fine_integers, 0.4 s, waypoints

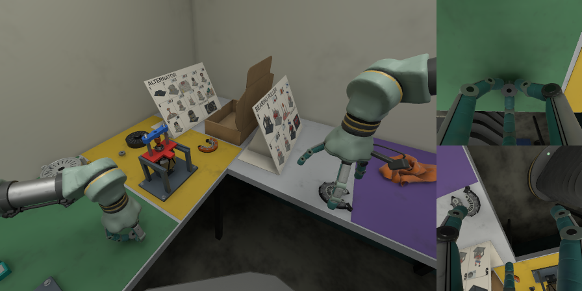R 393 -344 1027, 0 0 -100, 0 100 0, 142, tips 0 -82 147, 71 41 147, -71 41 147. L 419 193 847, 0 0 -100, 99 -17 0, 22, tips 0 19 145, 17 -9 145, -17 -9 146. Base. Camera 111 -13 1390, 78 -12 -62, -15 -99 0
39258,-34441,102738,-1,-31404,-39,14210,0,-8182,14668,7071,4081,14674,-7070,4081,14674,41863,19262,84716,23972,20260,14,2171,0,1858,14527,1655,-899,14546,-1683,-914,14551,0,0,0

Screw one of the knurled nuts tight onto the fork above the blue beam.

39258,-34448,102742,-1,-31416,-45,14210,0,-8180,14669,7068,4079,14675,-7068,4080,14675,41861,19338,93509,23997,20223,16,700,0,1153,14329,749,-410,14144,-786,-415,14150,-21,7,0
